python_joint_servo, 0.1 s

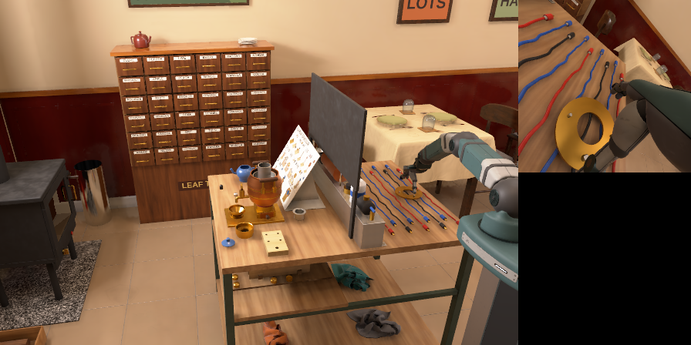R joints 106 80 46 17 0, -143 -739 46, 0 -1 -100, -28 -96 1, 96, tips 15 -31 112, 21 124 112, 4 125 113. Torso joints 703. Base. Camera 996 806 974, -22 -88 -43, -97 25 -1
arm.servo_j([1.858, 1.394, 0.796, 0.298, -0.001])
arm.gripper.move(0.096)
arm.move_thumb(0.015, -0.031, 0.112)
arm.move_index(0.021, 0.124, 0.112)
arm.move_middle(0.004, 0.125, 0.113)
torso.move(0.703)
base.move(0.000, 0.000, 0.000)

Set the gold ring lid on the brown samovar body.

arm.servo_j([1.860, 1.399, 0.791, 0.298, -0.002])
arm.move_thumb(0.015, -0.032, 0.111)
